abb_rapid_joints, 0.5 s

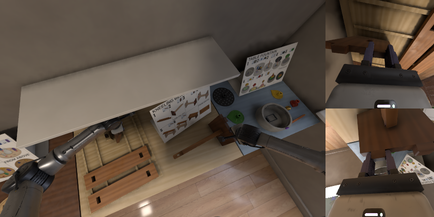R joints 23 73 -66 118 -148 66 -51, 349 -428 177, 23 -23 -94, 93 35 14, 30. L joints 31 41 -58 106 40 -86 -19, 446 224 175, 12 4 -99, -94 -31 -13, 30. Torso joints 605. Base. Head -5 66. Camera 219 -5 891, 41 -4 -91, -9 -100 0
T_ROB_R: MoveAbsJ [23.2,73.2,-66.1,117.5,-147.6,66.3,-50.9], vmax, fine, tool0;
T_ROB_R: g_MoveTo 29.6;
T_ROB_L: MoveAbsJ [31.2,41.3,-58.2,105.8,40.4,-86.3,-18.8], vmax, fine, tool0;
T_ROB_L: g_MoveTo 29.9;
Set_torso [604.9];
Set_base [0.0,0.0,0.0];
Set_head [-4.9,65.9];

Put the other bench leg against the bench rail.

T_ROB_R: MoveAbsJ [23.2,73.2,-66.1,117.3,-147.5,66.2,-50.9], vmax, fine, tool0;
T_ROB_R: g_MoveTo 20.0;
T_ROB_L: MoveAbsJ [29.8,42.3,-58.8,110.2,36.8,-86.9,-15.7], vmax, fine, tool0;
T_ROB_L: g_MoveTo 20.0;
